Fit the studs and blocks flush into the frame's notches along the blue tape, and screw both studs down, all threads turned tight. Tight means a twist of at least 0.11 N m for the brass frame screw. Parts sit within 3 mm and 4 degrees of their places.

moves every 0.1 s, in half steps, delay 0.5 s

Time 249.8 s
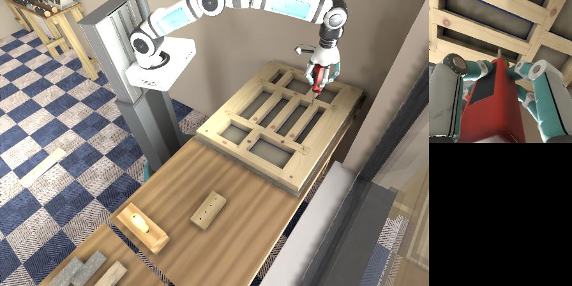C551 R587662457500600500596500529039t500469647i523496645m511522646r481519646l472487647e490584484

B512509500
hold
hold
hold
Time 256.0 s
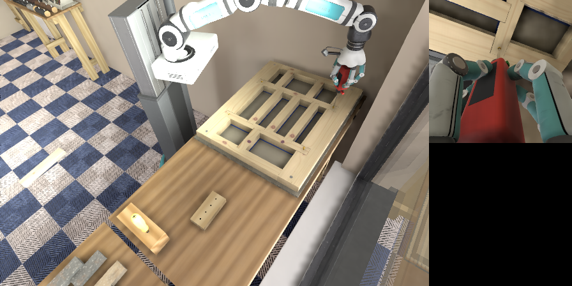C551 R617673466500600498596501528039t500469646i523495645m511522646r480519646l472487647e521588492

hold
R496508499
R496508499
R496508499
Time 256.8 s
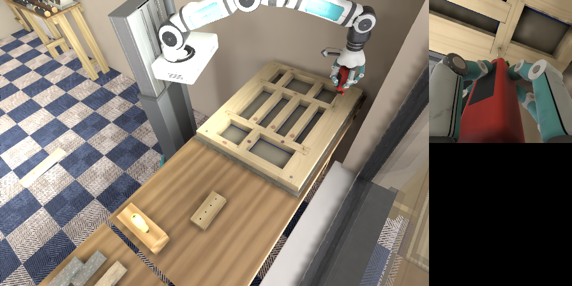C551 R617674466500600498596501528039t500469646i523495645m511522646r480519646l472487647e521588492

R496508499
hold
R496508499
R496508499
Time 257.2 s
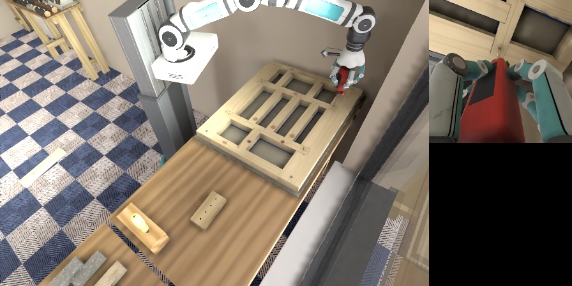C551 R617674466500600498596501528039t500469646i523495645m511522646r480519646l472487647e521588492

hold
R496508500
R496510500
hold
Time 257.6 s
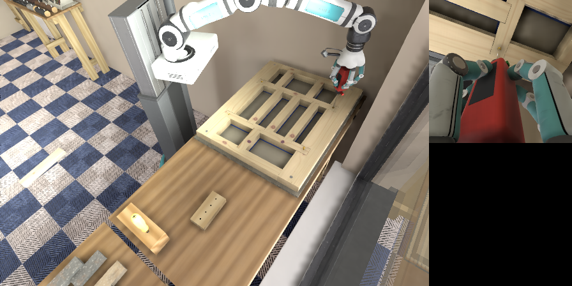C551 R617675466500600498596501528039t500469647i523495645m511522646r480519646l472487647e521588492

hold
R496508499
hold
hold
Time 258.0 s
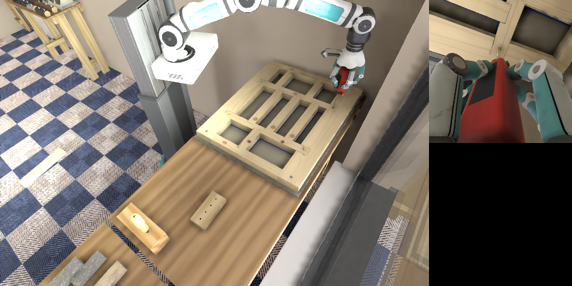C551 R617675466500600498596501528039t500469647i523495645m511522646r480519646l472487647e521588492

hold
hold
hold
hold
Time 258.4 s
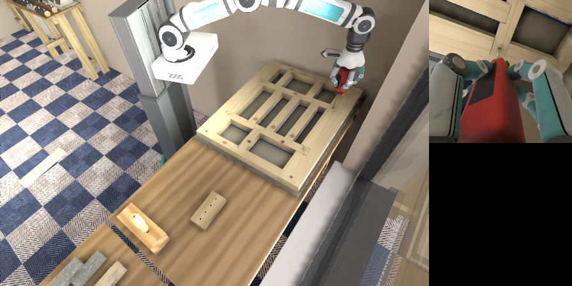C551 R617675466500600498596501529039t500469647i523495645m511522646r481519646l472487647e521589492

Rm491483490r507476487l535504480
Rt500529484i470501483m489484490r505475487l535502480
Ri470503483m486486490r503474487l535500480
hold
Ri470504483m485486490l535498480
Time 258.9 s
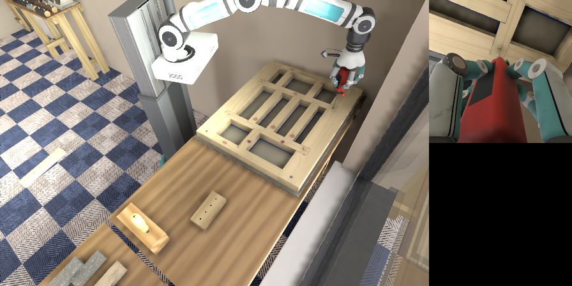C551 R617675466500600498596501529038t500469647i524493645m514520646r483520646l472489646e521589492

hold
hold
R496498500
R496490500500502500500m485485489r504473486
R496486500500490500500
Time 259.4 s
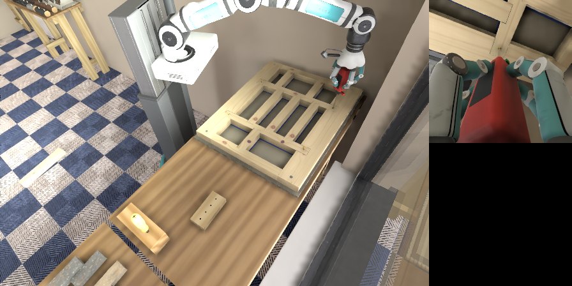C551 R617675466500600498595501530038t500469647i525492646m515520646r485521646l473490646e521589492

R494486500501476498500
R494484500501470498500
R494484498499468497500i470502482r507475486l534503480
R496484499498466499500
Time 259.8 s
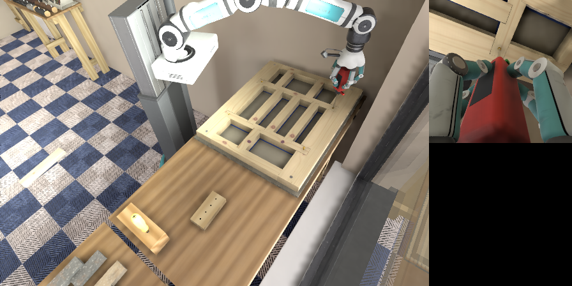C551 R617675466499600498595501531038t500469647i525492646m514520646r485521646l473489646e521589492

R494494500500468500500i473498484m495482491r512479487l535508480
R496500500502480501500
Ri473496485m497481492r514479487l535509480
hold
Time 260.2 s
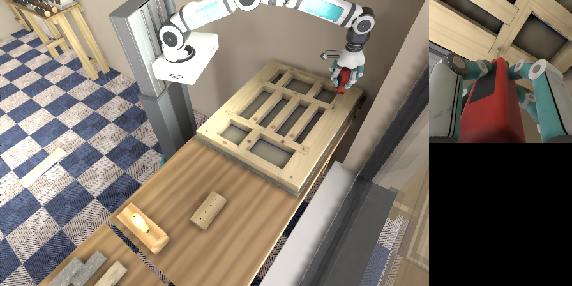C551 R616674467500600498588501548039t500469647i522496645m508523646r479517646l472485647e520587492

hold
R496484499m498481491l535510479
R495474496
R481464478i472495484m498480491r513479486
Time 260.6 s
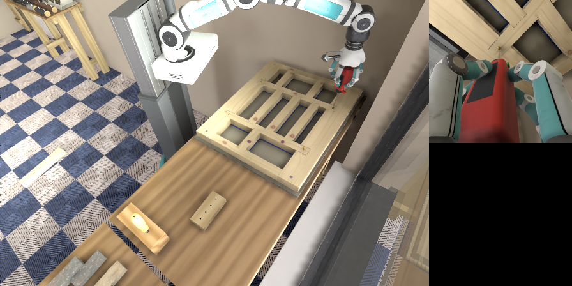C551 R616673467501600498577500564039t500469647i521497644m506523645r478517646l472484647e519586492

R463464456500502500500
R446470433500506500500
R436478421500508500500
R431484417500508500500m499480491r513479487l535510479
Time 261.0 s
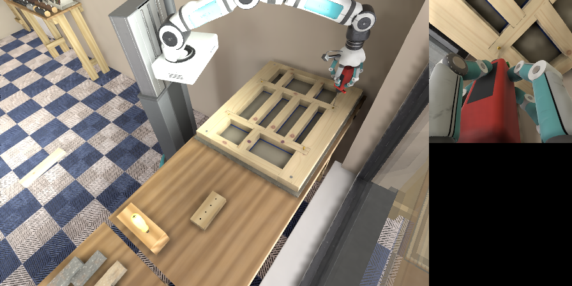C551 R616673467501600499577501564039t500469647i522496644m507523645r478517646l472485647e519585492

R431486417500508500500
R431490417502508501500
R431492415502508501500
R431494415500508500500i472496484l536511478
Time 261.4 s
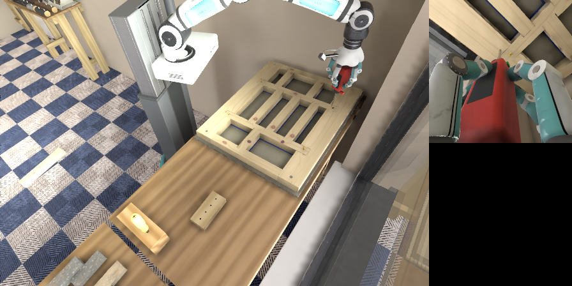C551 R608666456501600498579500562039t500469647i522496644m508522645r479518646l472485647e514579489

R431494417499508502500
R431496417499508502500m499480492l535510479
R433500417502508501500
R440506426502506501500
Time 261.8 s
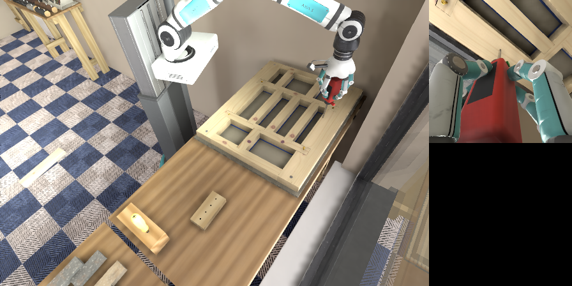C551 R595664440501600499582500557039t500469647i522495645m509522645r480518646l472486647e506571482

R450510439500504500500
R467516462
R483516483
R494508498t499530483i471497484r510477487l535509478
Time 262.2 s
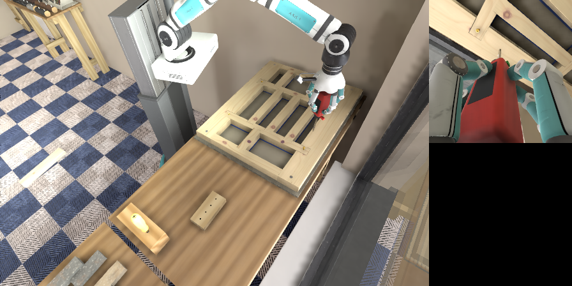C551 R579664420500600500586500552038t500469647i523495645m510522646r480519646l472487647e499568475

hold
hold
R497496501t499529483r509477487l534509479
hold
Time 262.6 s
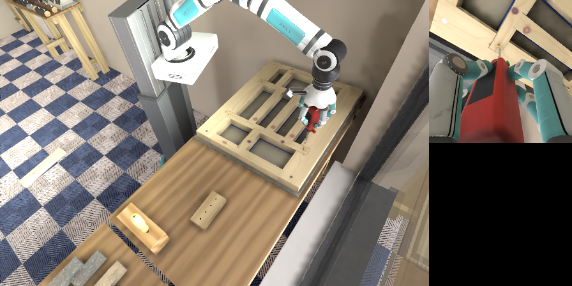C551 R570667409500600501587499550038t500469647i523495645m510522646r481519646l472487647e495569469

hold
hold
R499498502
hold
hold
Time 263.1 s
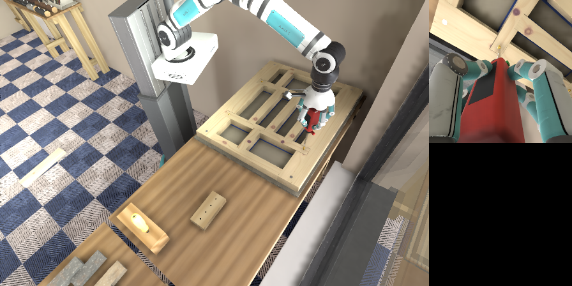C551 R570668408500600500587500550039t500469646i523495645m510522646r481519646l472487647e496569469

hold
R499498504496500499500
R498502506494500500500
R497504507
R499504504
R497506501
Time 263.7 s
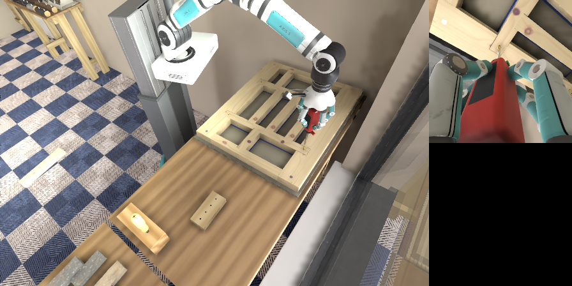C551 R570669409500600500587500550039t500469646i523495645m510522646r481519646l472487647e496569469

R498506499
R497508501
R497506501
R497506501
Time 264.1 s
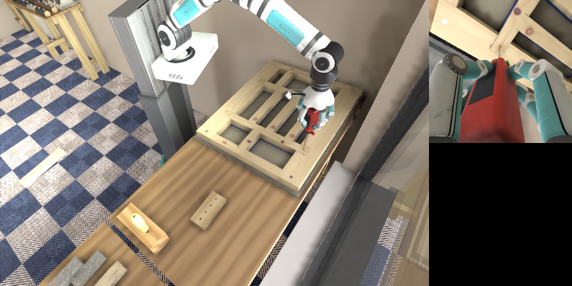C551 R570670409500600498587501549039t500469646i523495645m510522646r481519646l472487647e496568470

R497510501
Rt499529483i471498484m499480491l535508479
R497510501
hold
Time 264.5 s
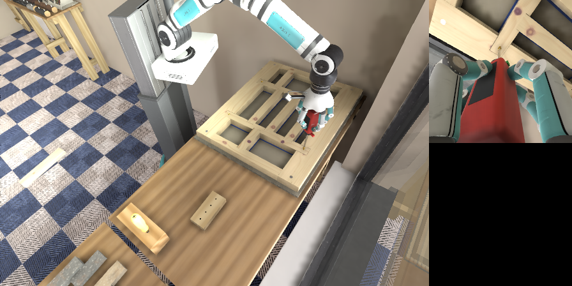C551 R570672409500600498587501550039t500469646i523495645m510522646r481519646l472487647e496569469

R497510501
R497510501
R497510501
hold
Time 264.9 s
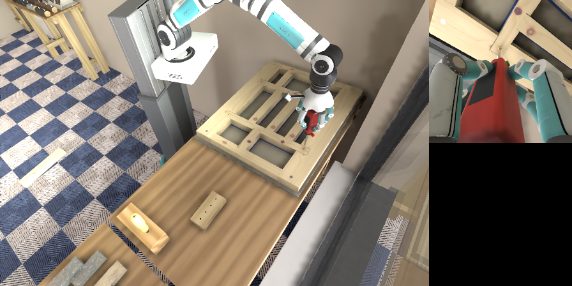C551 R570672409500600497587501550038t500469646i523495645m510522646r481519646l472487647e496569469

R497510501
hold
hold
R495510502
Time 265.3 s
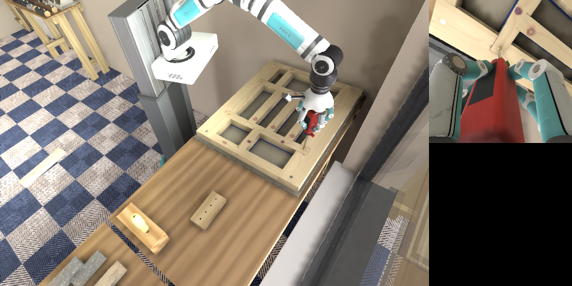C551 R570672409500600497587501550039t500469646i523495645m510522646r481519646l472487647e497570469

hold
hold
R497510501
hold
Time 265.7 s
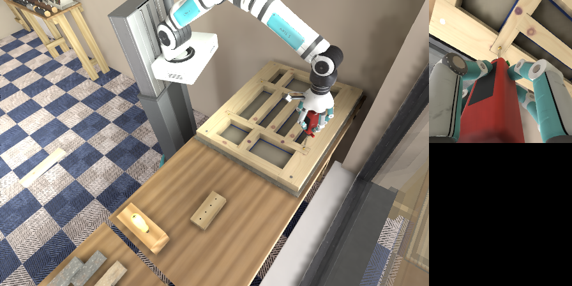C551 R570673409500600497587501550039t500469646i523495645m510522646r481519646l472487647e497570469

hold
hold
R497508501
R497508501
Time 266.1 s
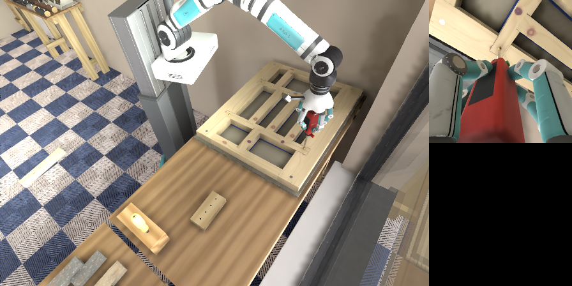C551 R570673409500600497587501550039t500469646i523495645m510522646r481519646l472487647e497570469

hold
R497508501
Rt499529484m500480492l535507479
R496508500
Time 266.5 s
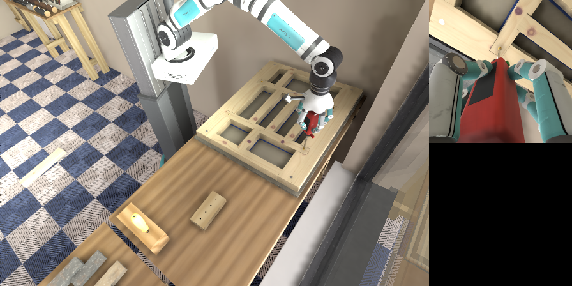C551 R570673409500600497587501550039t500469646i523495645m511522646r481519646l472487647e497570469

hold
R497508503
hold
R497508501
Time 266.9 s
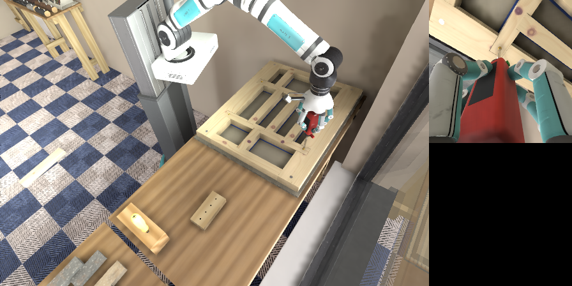C551 R570674409500600497587501550039t500469646i523495645m511522646r481519646l472487647e497570469

hold
R496508500
hold
R497508503
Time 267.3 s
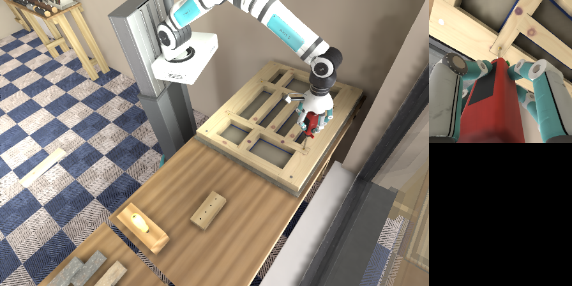C551 R570674409500600497587501550039t500469646i523495645m511522646r481519646l472487647e497570469

R497508501
R497508501
hold
R497508503
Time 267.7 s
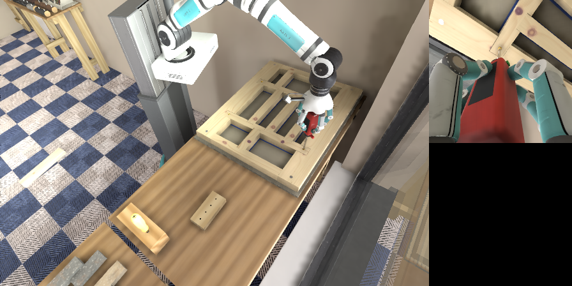C551 R570674409500600497587501550039t500469646i523495645m511522646r481519646l472487647e497570469

hold
R497510501
hold
hold
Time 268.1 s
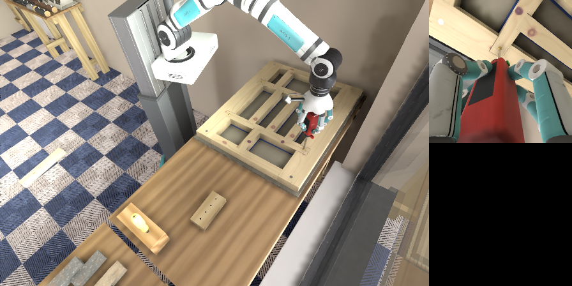C551 R570675409500600497587501550039t500469646i523495645m511522646r481519646l472487647e497570469

hold
R495508502
R495508502
hold
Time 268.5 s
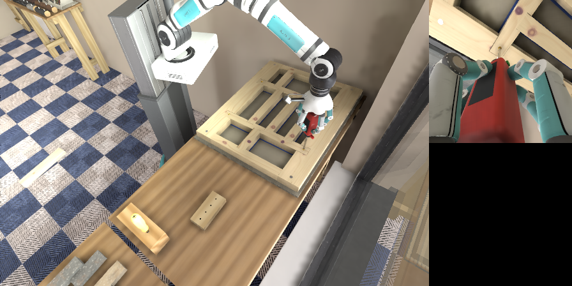C551 R570675409500600497587501550039t500469646i523495645m511522646r481519646l472487647e497571469

R497506501
hold
hold
hold
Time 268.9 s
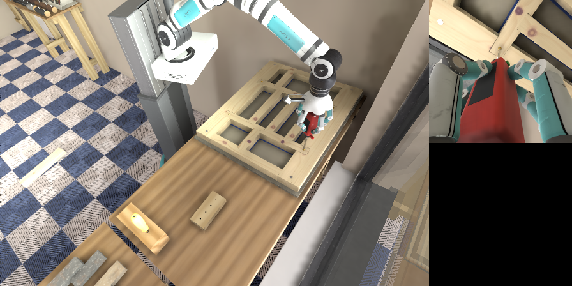C551 R570675409500600497587501550039t500469646i523495645m511522646r481519646l472487647e497571469

hold
Rt499530483i470500483m497482492r506476487l536504478
hold
Ri469504482m492485492r502474487l535500479
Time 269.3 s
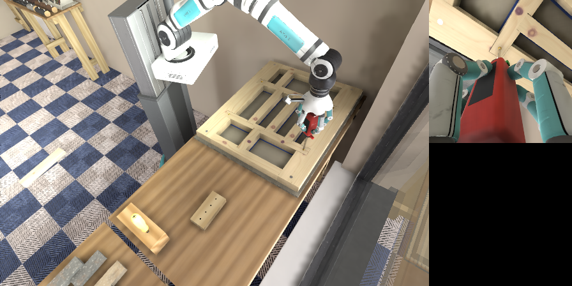C551 R570675409500600497587501550038t500469646i523494645m512521646r481519646l472487647e497571469

hold
Ri469506482m490485492r501473487l534499480
hold
Rm489485492l534498480
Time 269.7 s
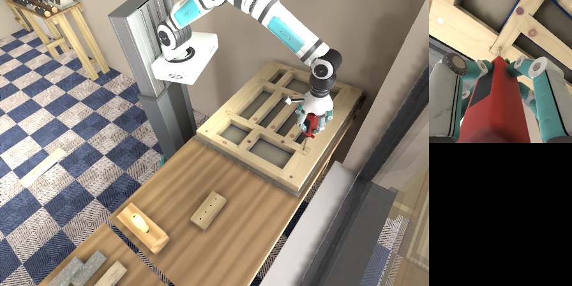C551 R570675409500600497586501551038t500469646i525491646m517519646r487522646l474491646e497571468

Ri469506482m488485492
hold
Ri469507482m487485491r501472487
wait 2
R496498500m486485490r501472486l534498480
R496490500501504498500
R496486500501492498500
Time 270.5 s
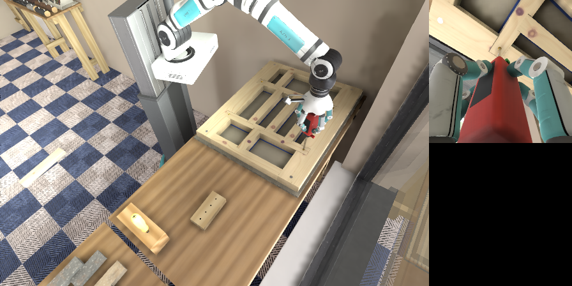C551 R570675409500600498586501552038t500469646i525492646m516520647r487522645l474490646e497571469

R496484500498478499500t500529484i469508482m485485490
R496484500498470499500
R496484500498468499500
R496484499498466499500i471503482m491482490r507475486l535503480
R497484501498468499500
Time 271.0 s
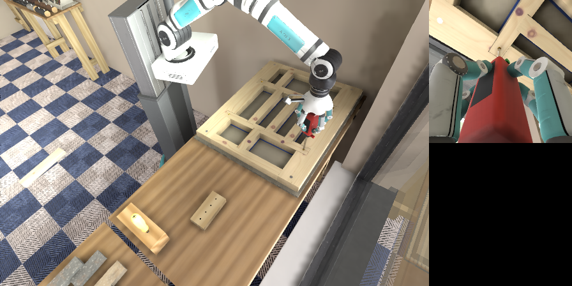C551 R570675409500600498585501552038t500469646i525492646m515520647r486522646l474490646e497570469

R497494503500482500500i473499484m497480491r513478486l535508480
hold
Ri473498484m499479491l535509479
hold
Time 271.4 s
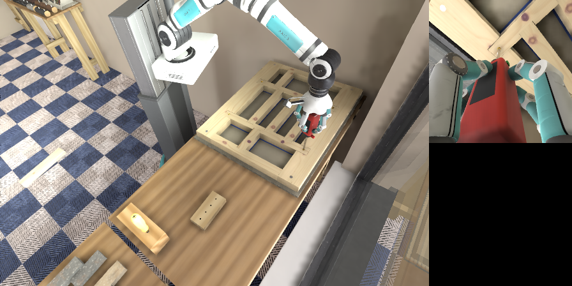C551 R570675410501600498572501569039t500469646i523497645m508523646r479518646l472485647e496569469

R497494501500500500500i473497484m500479491r514479486l535510479
R497486501
R492476499
R469468491500502500500
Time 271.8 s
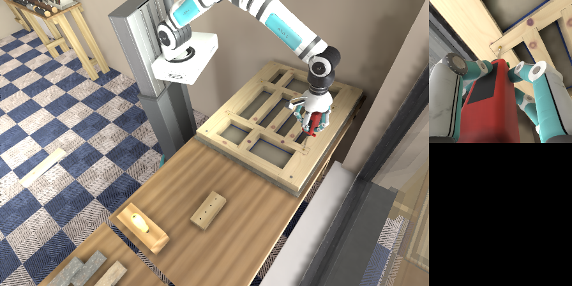C551 R570673409502600498561501579039t500469646i521498644m506523645r477517646l472484647e496569469

R444468479500506500500i472497484m499479491l535510479
R420474468500512500500
R408482461500516500500
R400486459500522500500i472496483m500479491l535511479
